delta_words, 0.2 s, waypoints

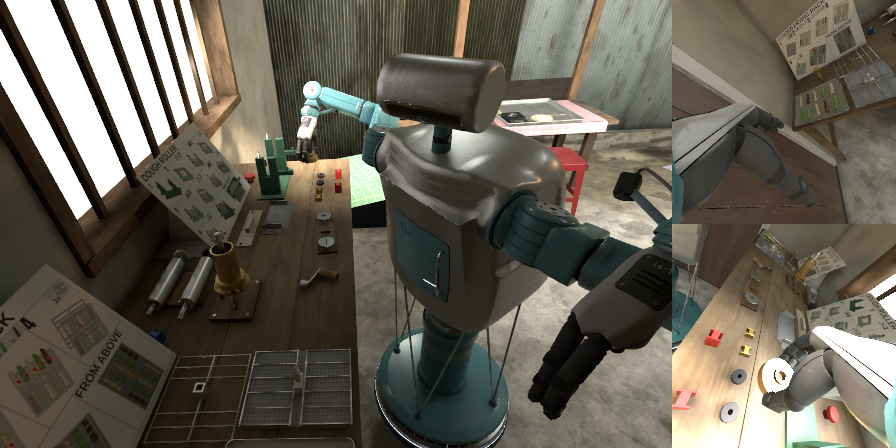R -127 529 1236, 1 100 2, -42 2 -91, 52, tips 15 13 124, 21 80 126, 4 80 125. L 228 336 216, 0 100 0, 88 0 47, 96, tips 15 12 123, 21 -106 124, 4 -106 125. Base. Camera 642, -3 56 83, 100 6 0

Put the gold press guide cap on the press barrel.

R left 14 up 12 near 54 ccw 7 close 15t501517498i500489499m500495499 L right 0 B500500500
